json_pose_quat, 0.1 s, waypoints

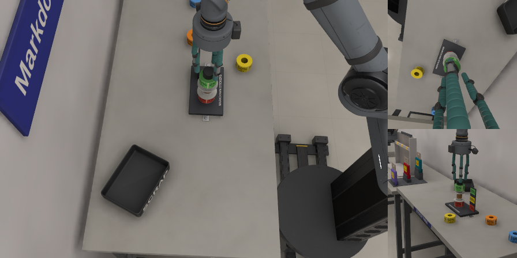R 551 -210 991, 0 0 -100, 42 91 0, 53. Camera 580 433 1902, 1 -44 -90, -100 -5 2
{"arm": {"position": [0.551, -0.210, 0.991], "rotation": [0.001, -0.216, -0.976, -0.001], "gripper": 0.053}}

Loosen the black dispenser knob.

{"arm": {"position": [0.550, -0.210, 0.981], "rotation": [-0.003, -0.207, -0.978, 0.002], "gripper": 0.025}}
